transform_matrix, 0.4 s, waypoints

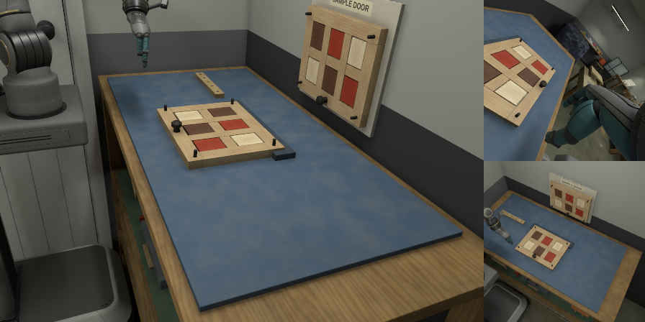R 336 -96 175, 0 0 -100, -17 -99 0, 35, tips 13 6 104, 13 72 105, 5 37 62. Base. Camera 147 -1148 482, 36 79 -49, 92 -39 6
matrix: 0.985 -0.170 0.001 0.336 -0.170 -0.985 -0.002 -0.096 0.002 0.002 -1.000 0.175; gripper: 0.035; thumb: 0.013 0.006 0.104; index: 0.013 0.072 0.105; middle: 0.005 0.037 0.062
base: 0.000 0.000 0.000

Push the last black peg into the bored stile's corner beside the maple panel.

done
